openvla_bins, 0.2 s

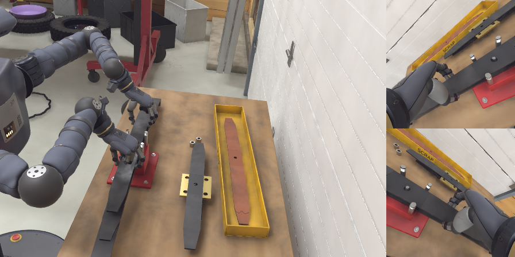R -208 109 1239, -7 83 56, 99 10 -3, 44, tips 15 17 125, 23 75 126, 7 76 126, -11 43 56, -22 42 51. L -190 -23 1452, -8 86 50, -99 -10 2, 44, tips 15 -17 124, 24 -75 125, 6 -75 125, -10 -43 56, -22 -42 51. Base. Camera 892, 8 -84 -53

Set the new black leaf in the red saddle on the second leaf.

128 131 131 128 128 128 78 128 128 128 128 128 128 128 128 128 128 128 128 128 128 128 128 132 131 128 128 128 77 128 128 128 128 128 128 128 128 128 128 128 128 128 128 128 128 128 128
